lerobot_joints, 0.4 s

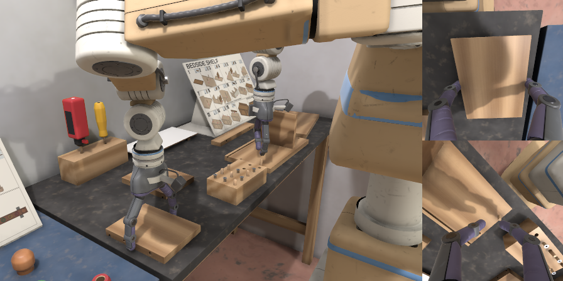R joints 95 19 -119 100 -62 -1 38, 371 -185 63, 0 0 -100, -66 75 0, 24, tips 0 -21 146, 0 20 147. L joints 84 23 -113 81 -64 -2 60, 412 232 17, -1 0 -100, -2 100 0, 112, tips 0 65 147, 0 -63 147. Torso joints 522. Base. Camera -10 644 430, 52 -77 -36, -83 -56 0
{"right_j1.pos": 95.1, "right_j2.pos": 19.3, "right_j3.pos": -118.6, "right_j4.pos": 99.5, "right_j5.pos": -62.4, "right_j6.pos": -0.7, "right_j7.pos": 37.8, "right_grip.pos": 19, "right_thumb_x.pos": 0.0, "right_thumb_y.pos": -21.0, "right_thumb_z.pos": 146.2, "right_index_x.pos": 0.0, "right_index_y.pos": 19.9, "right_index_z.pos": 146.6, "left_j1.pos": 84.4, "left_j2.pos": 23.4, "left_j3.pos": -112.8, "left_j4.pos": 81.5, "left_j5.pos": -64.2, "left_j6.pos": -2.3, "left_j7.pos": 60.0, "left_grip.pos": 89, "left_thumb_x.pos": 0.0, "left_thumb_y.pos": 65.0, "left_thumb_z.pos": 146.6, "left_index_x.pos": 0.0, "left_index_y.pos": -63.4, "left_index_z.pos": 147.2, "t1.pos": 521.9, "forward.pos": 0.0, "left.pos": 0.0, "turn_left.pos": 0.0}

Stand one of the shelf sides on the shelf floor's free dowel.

{"right_j1.pos": 98.2, "right_j2.pos": 20.5, "right_j3.pos": -112.1, "right_j4.pos": 107.9, "right_j5.pos": -64.3, "right_j6.pos": 1.2, "right_j7.pos": 52.8, "right_grip.pos": 33, "right_thumb_x.pos": 0.0, "right_thumb_y.pos": -29.8, "right_thumb_z.pos": 146.2, "right_index_x.pos": 0.0, "right_index_y.pos": 29.0, "right_index_z.pos": 146.6, "left_j1.pos": 88.3, "left_j2.pos": 25.3, "left_j3.pos": -112.2, "left_j4.pos": 86.9, "left_j5.pos": -65.9, "left_j6.pos": -1.0, "left_j7.pos": 62.9, "left_grip.pos": 77, "left_thumb_x.pos": 0.0, "left_thumb_y.pos": 48.5, "left_thumb_z.pos": 149.1, "left_index_x.pos": 0.0, "left_index_y.pos": -37.5, "left_index_z.pos": 149.2, "t1.pos": 522.8, "forward.pos": -0.1, "left.pos": 0.0, "turn_left.pos": 0.0}
